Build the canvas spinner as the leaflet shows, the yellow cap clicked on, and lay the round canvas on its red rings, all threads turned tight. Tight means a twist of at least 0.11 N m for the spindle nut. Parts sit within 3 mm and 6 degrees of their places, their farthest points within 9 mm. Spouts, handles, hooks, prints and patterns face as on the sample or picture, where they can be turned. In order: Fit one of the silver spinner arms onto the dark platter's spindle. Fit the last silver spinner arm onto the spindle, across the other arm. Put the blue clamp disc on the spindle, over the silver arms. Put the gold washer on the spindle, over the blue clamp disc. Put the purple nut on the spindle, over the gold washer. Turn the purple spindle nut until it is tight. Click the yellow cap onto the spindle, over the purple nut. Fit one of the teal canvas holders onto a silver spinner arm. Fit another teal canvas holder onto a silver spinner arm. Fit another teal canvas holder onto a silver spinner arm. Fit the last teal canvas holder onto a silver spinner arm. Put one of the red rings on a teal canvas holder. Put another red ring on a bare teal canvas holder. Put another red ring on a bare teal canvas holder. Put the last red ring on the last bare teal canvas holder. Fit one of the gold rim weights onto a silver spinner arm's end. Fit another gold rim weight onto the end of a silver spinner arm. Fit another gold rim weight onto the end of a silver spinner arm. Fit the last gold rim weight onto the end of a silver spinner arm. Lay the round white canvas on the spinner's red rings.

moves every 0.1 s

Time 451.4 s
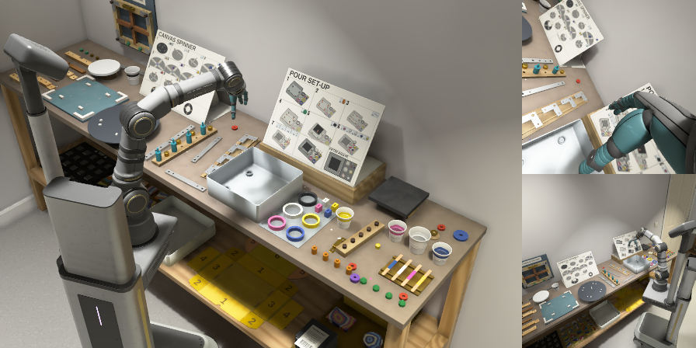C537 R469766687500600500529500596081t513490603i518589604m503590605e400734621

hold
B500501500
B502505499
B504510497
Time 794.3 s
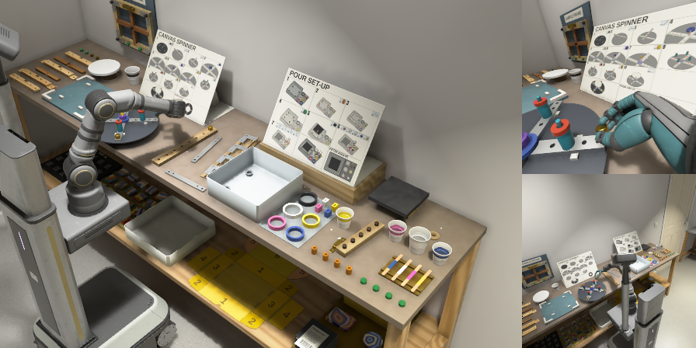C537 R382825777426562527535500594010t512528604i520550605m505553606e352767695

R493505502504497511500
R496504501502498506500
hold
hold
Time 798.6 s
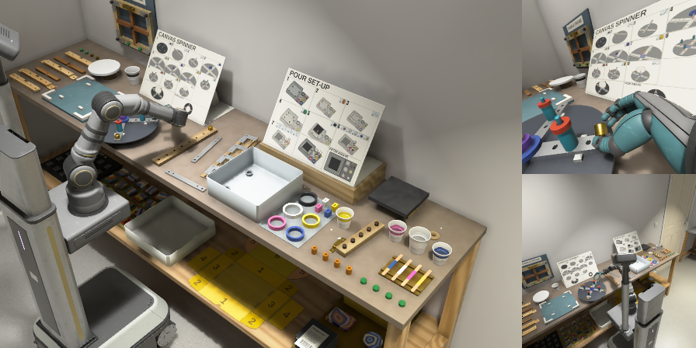C537 R380829779421554530534498594026t513520604i520559605m505559605e356769697

R512489498497501496500t499498500i500502500m500502500
R514486499493503491500
R510486501490504487500m500501500
R504489503487505484500
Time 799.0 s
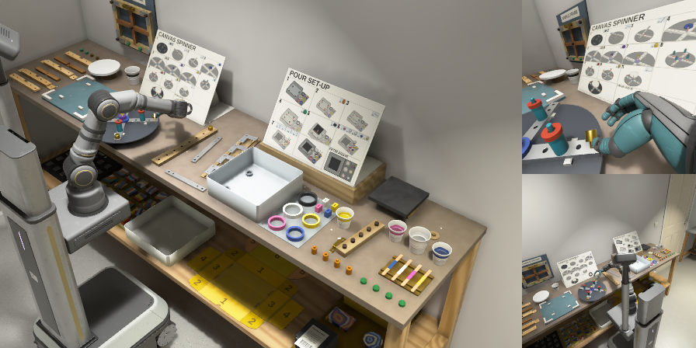C537 R384825779430566527537502593029t513519604i520560605m505561605e353767696

R499493504486505484500
R496496505486505484500
R495498505486505484500
R495498505486505484500
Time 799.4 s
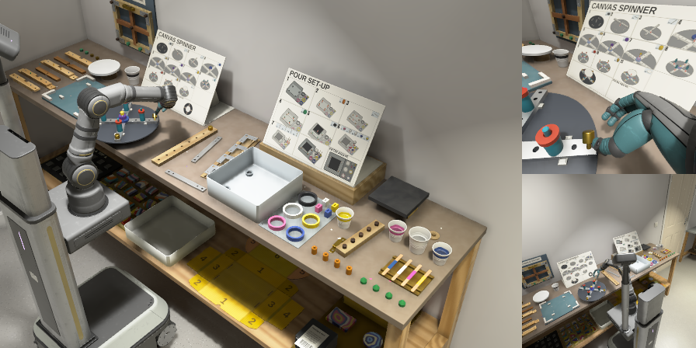C537 R384824780447583518545510589029t513519604i520560605m505561605e346764695

R495498506485505485500
R495498506484505486500
R495498506484505486500
R495498506484504486500
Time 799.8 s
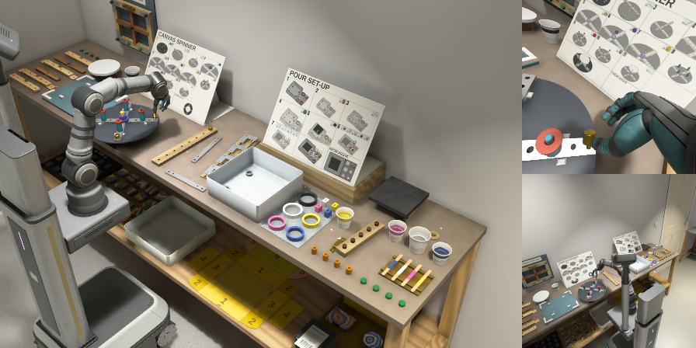C537 R382824781462592505552517584029t513519604i520560605m505561605e341763696

R495498506483504487500
R496499506483505488500
R496499506482505488500
R496499506482505488500
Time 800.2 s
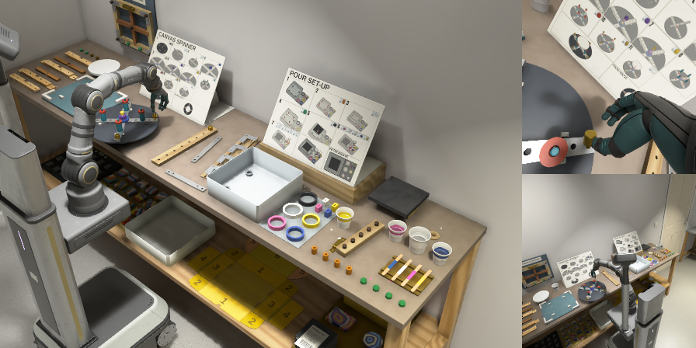C537 R381824783477596487560525576029t513519604i520560605m505561605e339764700

R496500506482505488500
R496500506482505489500
R496500507481505490500
R496500507481505490500
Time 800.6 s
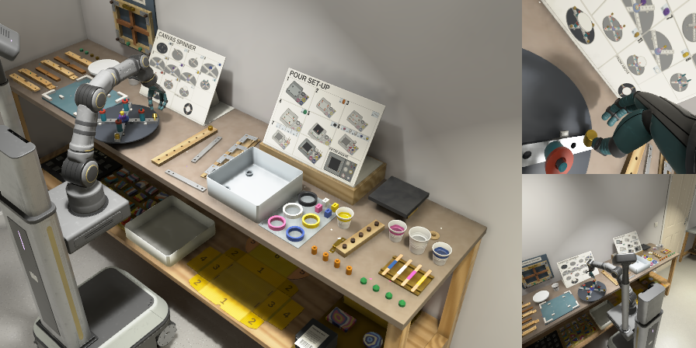C537 R380823785489593466568532566029t513519604i520560605m505561605e339768709

R497500506481505491500
R497500506481505492500
R497501506482504493500
R497501505485503494500
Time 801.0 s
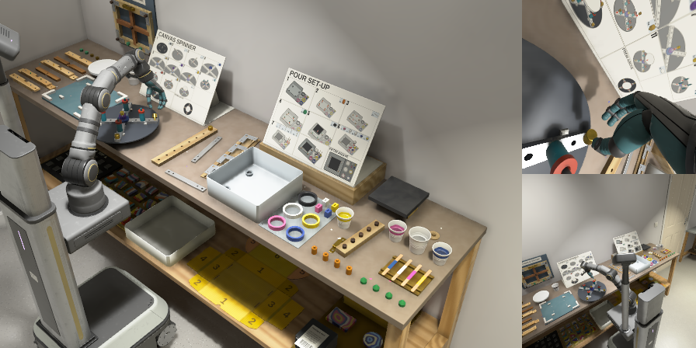C537 R378823787497582443577539551029t513519604i520560605m505561605e339776722

R498501502489502496500
hold
R500500500498501499500
hold
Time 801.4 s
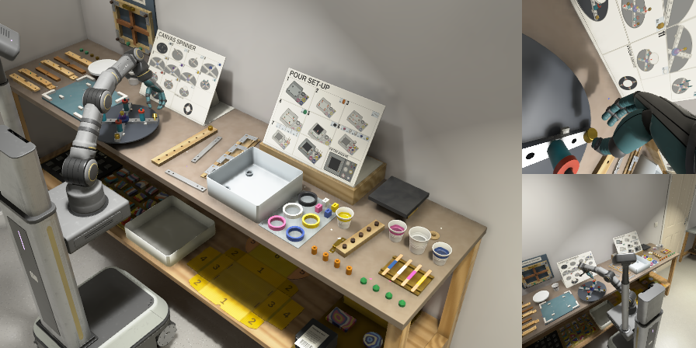C537 R378823787498578437579540547029t513519604i520560605m505561605e339781727

hold
hold
R501508493
R501516487
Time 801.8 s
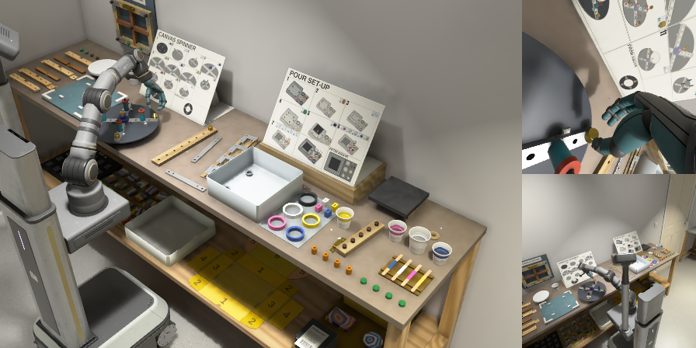C537 R378825786498578437579540547029t513519604i520560605m505561605e339780727

R500518484
R500515487
R500508492
hold
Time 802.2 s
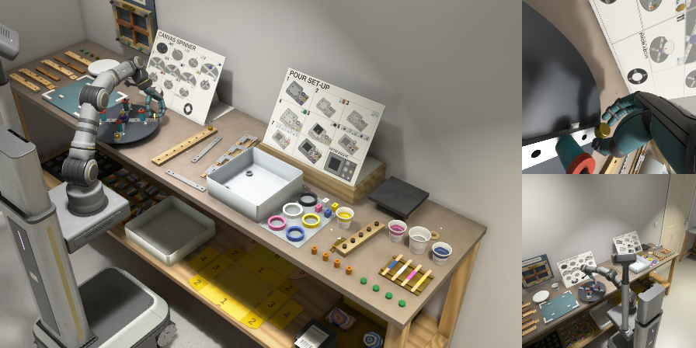C537 R378830782498578437579540547029t513519604i520560605m505561605e338776722

R501500499
Rt500502500i500498500m500498500
Rt500504500i500496500m500495500
Rt500504500
Rt500504500i500496500m500495500
Rt500503500i500496500m500495500
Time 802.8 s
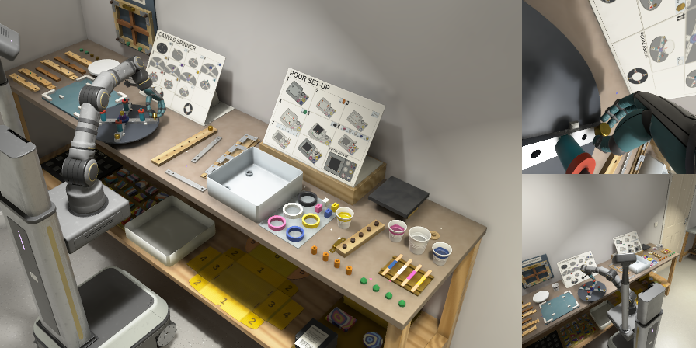C537 R378830782498578437579540547022t513522604i520557605m505556605e338776722

Rt500503500i500496500m500495500
Rt500503500i500496500m500495500
Rt500499500i500496500m500501500
Ri500496500
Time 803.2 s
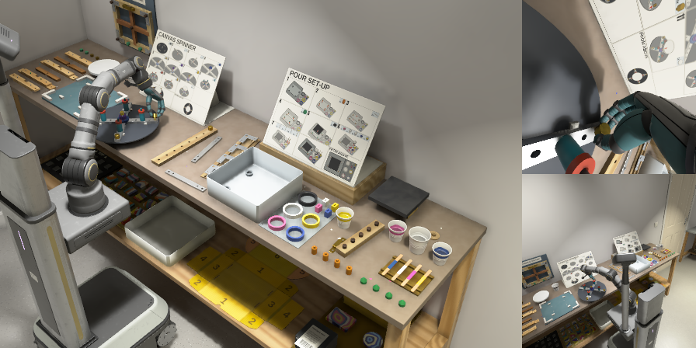C537 R378830782498578437579540547016t513524605i520552605m505552606e338776722

Rt500501500i500499500m500499499
Rt500506499i499499499m500496499
Rt501509498i499498499m500494499
Rt500507498m500496499
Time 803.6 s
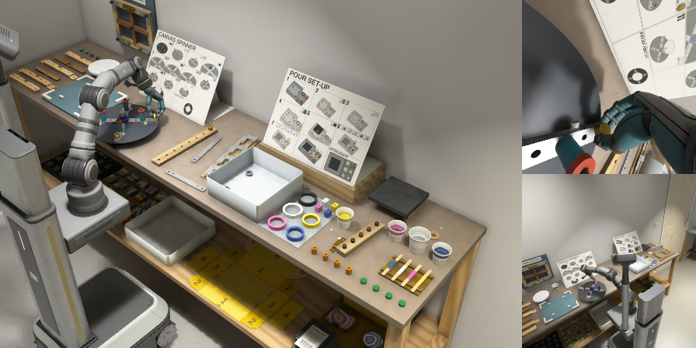C537 R378830782498578437579540547014t513525604i520551605m505552605e338776722

Rt500507498i500496499m500495498
Rt500508498
hold
hold
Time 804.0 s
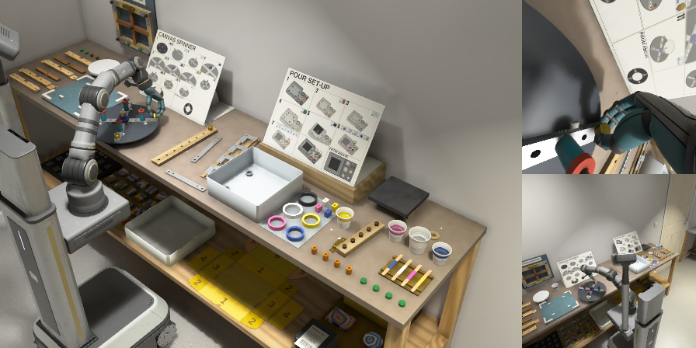C537 R378830782498578437579540547013t513525604i520551605m506551605e338776722

R500495499504498501500
R500492498508496501500
R501491496513493502500
R501494495516492502500
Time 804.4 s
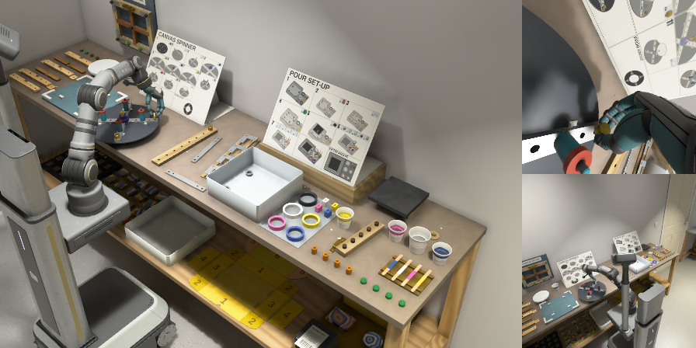C537 R378828782500583444576537553013t513525604i520551605m506551605e337772717

R501495494518491503500
R501496494518491504500
R501496494518490505500
R501497495518490505500
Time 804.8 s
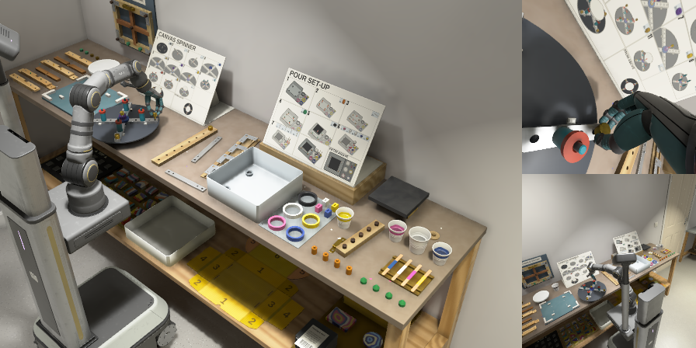C537 R378827780501593464567526569013t513525604i520551605m506551605e335765704

R501497495519491506500
R502498495518491506500
R502498494518491507500
R502498494517491507500
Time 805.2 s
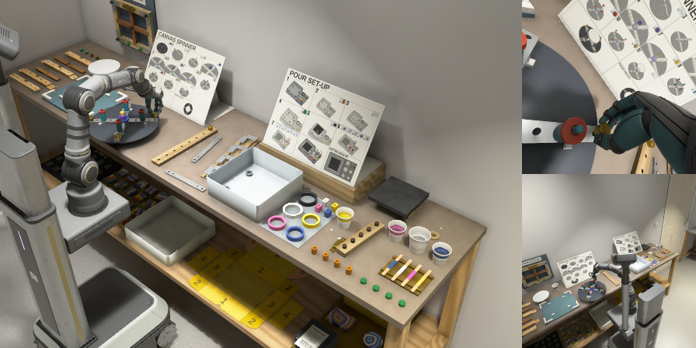C537 R378827779496599486556514581013t513525604i520551605m506551605e333761694

R502497495517491508500
R503497496515492508500
R503498497512493506500
R502499497509495505500
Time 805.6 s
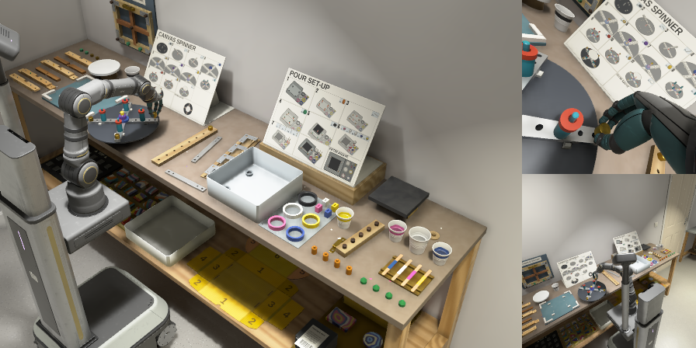C537 R378826778487599504547502588013t513525604i520550605m506551605e332760689

R501499498
hold
hold
hold
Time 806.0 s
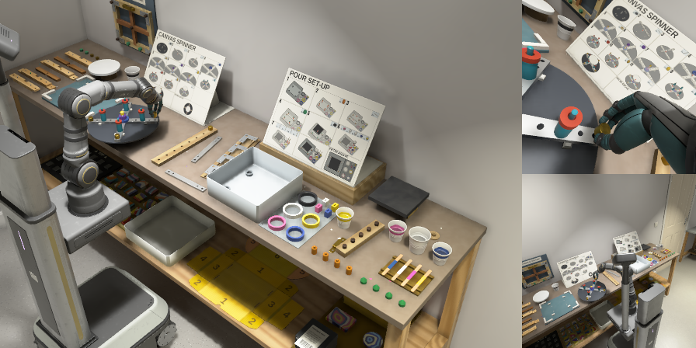C537 R378826778485598508545500589013t513525604i520550605m506551605e332760688

R501502501501500500500
R500503502
R500504501
R499504500
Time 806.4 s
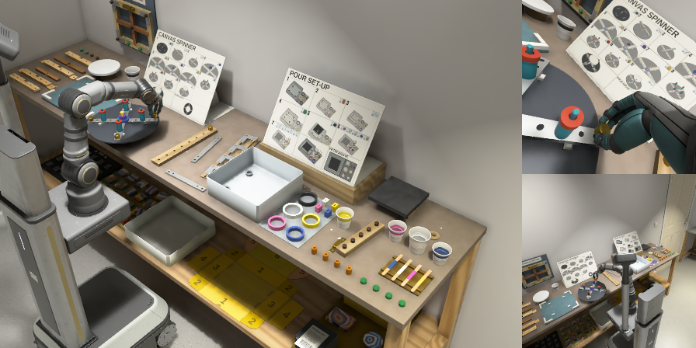C537 R378827778485598509545499589013t513525604i520550605m506551605e332760688

R500505500
R502505501
R502505501
R501506500
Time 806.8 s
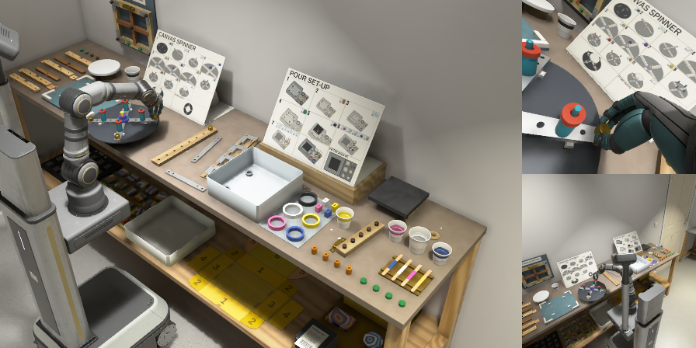C537 R379829779485598509545499589013t513525604i520550605m506551605e333760689

R500507500
R500506500
R501504500
Rt500509498m499494498
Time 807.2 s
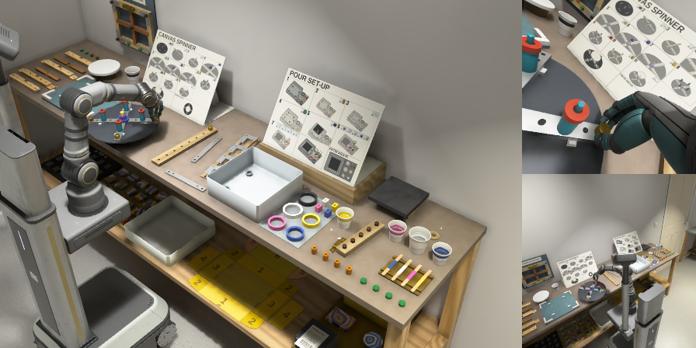C537 R378831779485598509545499589013t513525604i520550605m506551605e333760689

hold
hold
Rt500504499i500499500m500497499
Rt500500499i500499500m501500500
Rt500499500i500501500m501501500
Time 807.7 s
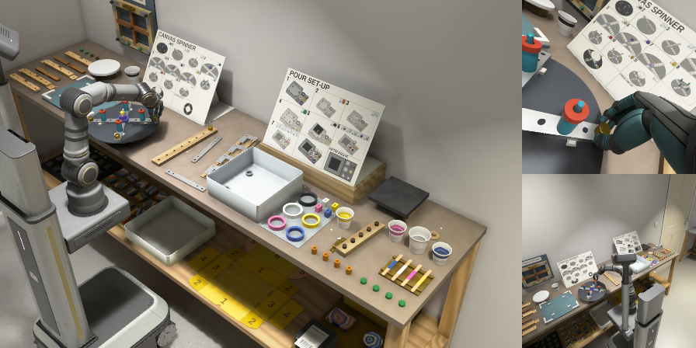C537 R378831779485598509545499589014t513524604i521551605m505551605e333760690

Rt500499500i500502500m500502500
Rt500498500i500503500m500503500
Rt500497500i500503500m500503500
Rt500496500i500505500m500507500
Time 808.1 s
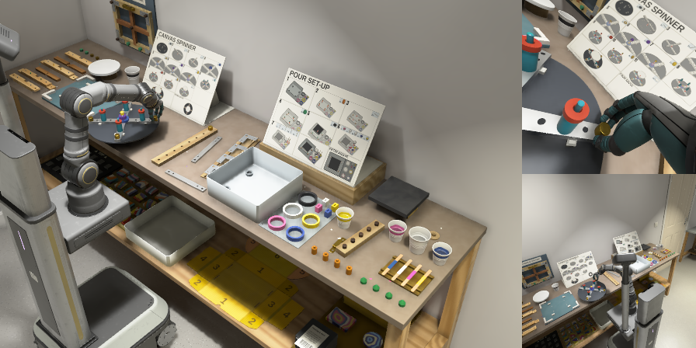C537 R378831779485598509545499589021t513521604i521554605m506555605e333760690

Rt500498500m500507500
Rm500504500
Ri499502500m499500500
Rm500499500
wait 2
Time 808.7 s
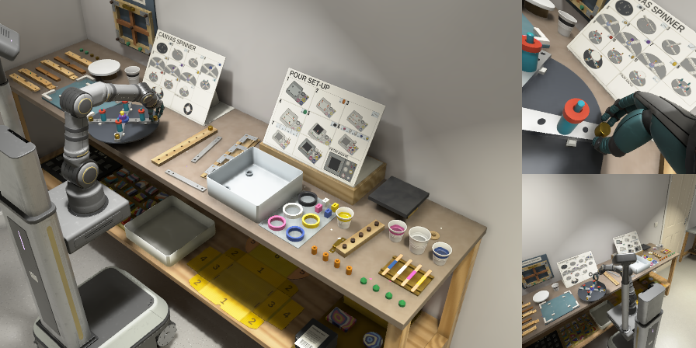C537 R378831779485598509545499589026t513520604i520559605m505559605e333760690

R504489499t500498500i500502500m500502500
R511479499499501499500
R528480497498503498500
R544491496498506496500i500501500
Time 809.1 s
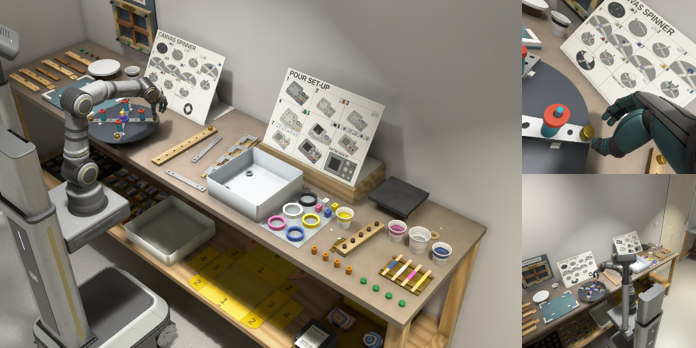C537 R382826778486599508546499589030t513518604i520560605m505561605e334760690

R555501495497507496500
R557504495497507496500
R558505495497507496500
R558505495497507495500
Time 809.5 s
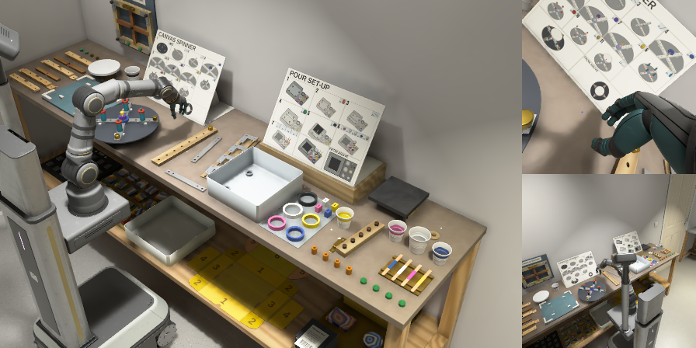C537 R406827776492600505555500584030t513518604i520561605m505561605e341763696

R558506494497508495500
R557506494497508495500
R555507495497507496500
R550507496497506496500
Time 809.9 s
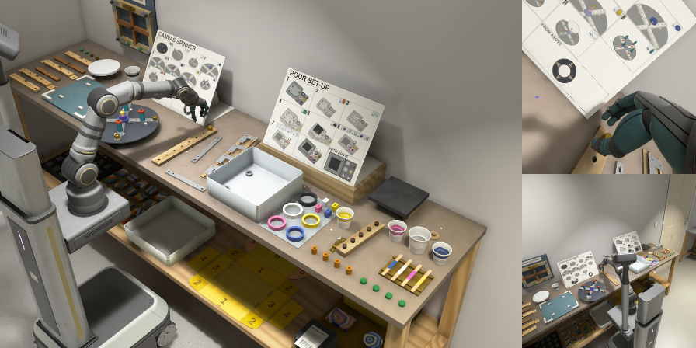C537 R424829775497600502561500579030t513518604i520561605m505561605e351769704

R538510497498505497500
R524511498
R512508498
hold
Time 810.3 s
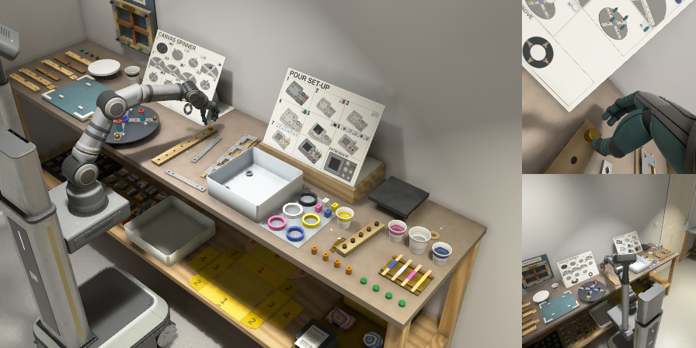C537 R435833774500600500565500576030t513518604i520561605m505561605e357774707

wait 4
R499500500
hold
hold
hold
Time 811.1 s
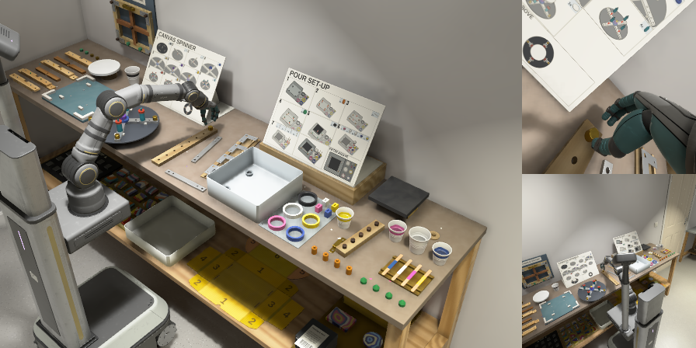C537 R435833774500600500565500576030t513518604i520561605m505561605e357774707

R501509500499500500500
R502517500
R502521500
R501517500
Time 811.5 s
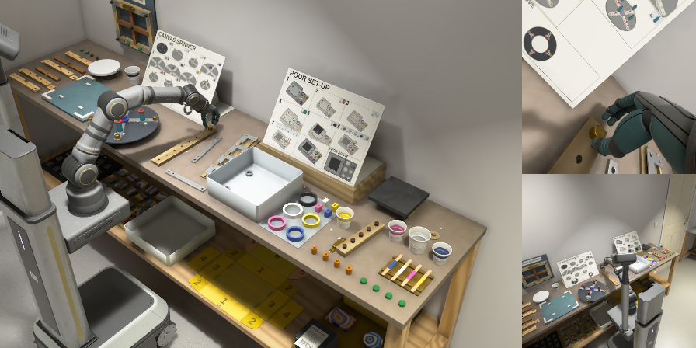C537 R435837774500600499565501576030t513518604i520561605m505561605e358775708

R500510500
R500505500
hold
Rt500502500i500497500m500497500
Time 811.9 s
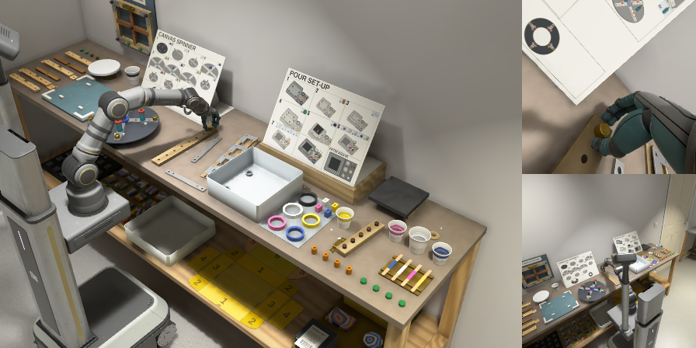C537 R435840774500600499565500576030t513518604i520561605m505561605e358775708

Rt500505500i500495500m500495500
Rm500495500
Rt500504500i500495500m500495500
Rt500504500i500495500m500495500
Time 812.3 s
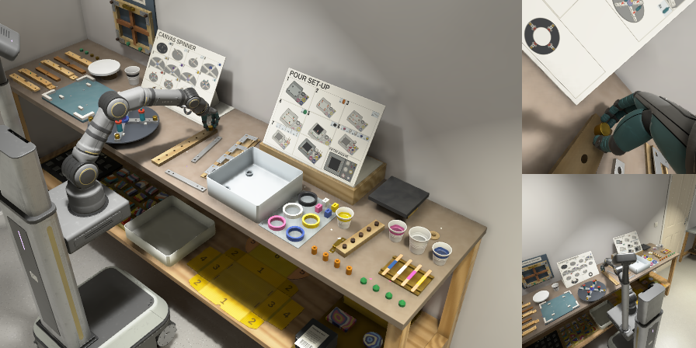C537 R435840774500600499565500576021t513522604i520556605m505556605e358775708

Ri500495500m500495500
Rt500503500i500495500m500495500
Rt500499500i500498500m500499500
Rt500505499i500498499m500498499
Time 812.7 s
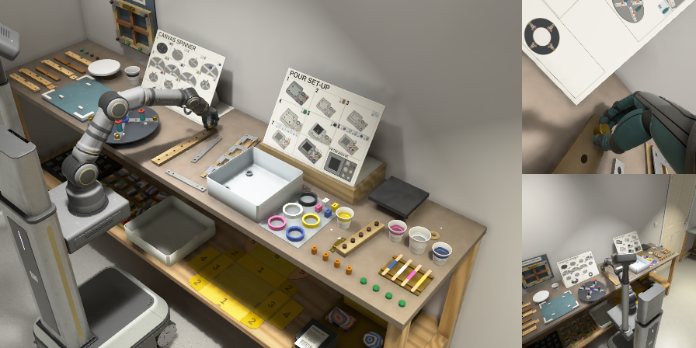C537 R435840774500600499565500576015t513524605i520551606m505551606e358775708

Rt501511497i499496498m500496498
Rt501515496i499495498m500494497
Rt501513496
Rt501513496i499493498m499493497
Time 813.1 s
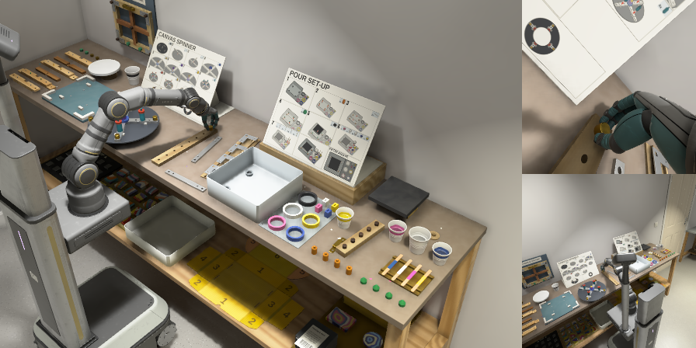C537 R435840774500600499565500576013t513526604i520551605m506551605e358775708

hold
hold
R500488500
R500476500
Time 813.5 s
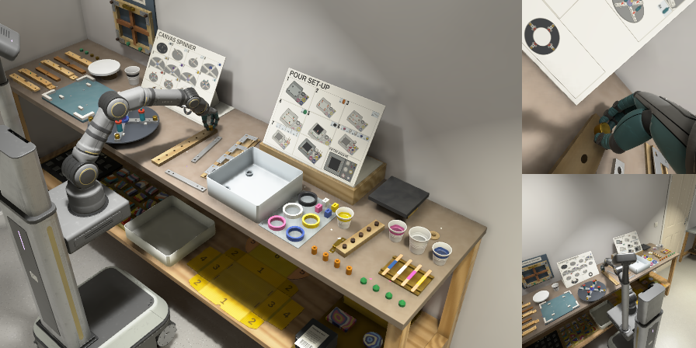C537 R435840774500600499565501576013t513526604i520551605m505551605e358775708

R500464500
R500461500
R500466500
R501475500
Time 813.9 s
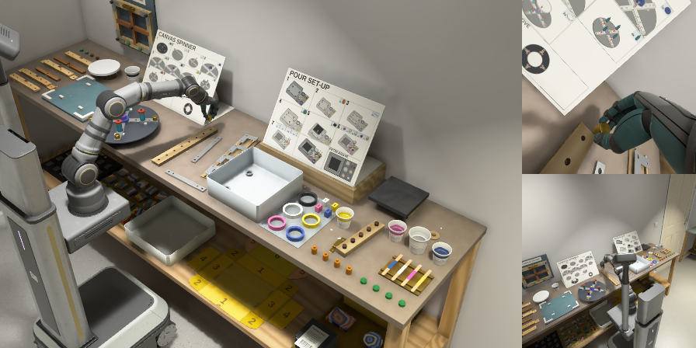C537 R435828774500600499565500576013t513526604i520551605m505551605e357774707

R501486500
hold
hold
hold
hold
